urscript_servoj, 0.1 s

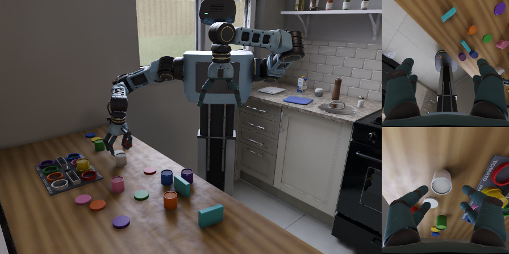R joints -46 61 33 128 58 -99 57, 272 -441 89, -12 -15 -98, 78 -62 0, 61, tips 19 -39 131, 19 38 131, -19 39 131, -19 -38 131. L joints 118 13 -96 73 -64 98 -30, 484 19 379, 0 0 -100, 0 -100 0, 112, tips 19 66 131, 19 -66 131, -19 -66 131, -19 66 131. Torso joints 811. Base. Camera 1446 32 648, -93 -11 -35, -11 99 0
servoj([-0.8038, 1.0621, 0.5808, 2.2398, 1.0162, -1.7293, 1.0023]) # right
rq_move(117) # right
set_thumb([0.019, -0.039, 0.131]) # right
set_index([0.019, 0.038, 0.131]) # right
set_middle([-0.019, 0.039, 0.131]) # right
set_ring([-0.019, -0.038, 0.131]) # right
servoj([2.0623, 0.2182, -1.6842, 1.2688, -1.1115, 1.7108, -0.5150]) # left
rq_move(0) # left
set_thumb([0.019, 0.066, 0.131]) # left
set_index([0.019, -0.066, 0.131]) # left
set_middle([-0.019, -0.066, 0.131]) # left
set_ring([-0.019, 0.066, 0.131]) # left
set_torso([0.811])
set_base([0.000, 0.000, 0.0000])

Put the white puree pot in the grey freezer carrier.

servoj([-0.8355, 1.0707, 0.5638, 2.2801, 0.9841, -1.7095, 0.9305]) # right
rq_move(115) # right
set_index([0.019, 0.039, 0.131]) # right
set_ring([-0.019, -0.039, 0.131]) # right
servoj([2.0621, 0.2175, -1.6842, 1.2680, -1.1118, 1.7105, -0.5153]) # left
set_base([0.000, 0.000, 0.0004])
